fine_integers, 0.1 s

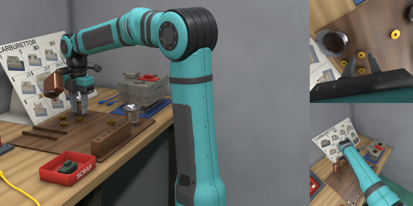R 668 56 45, 0 0 -100, -93 -37 0, 37. Camera -736 672 539, 80 -53 -30, -55 -83 0
66817,5569,4532,25986,-17611,47,3747

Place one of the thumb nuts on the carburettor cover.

66808,5601,3915,25984,-17610,48,3747
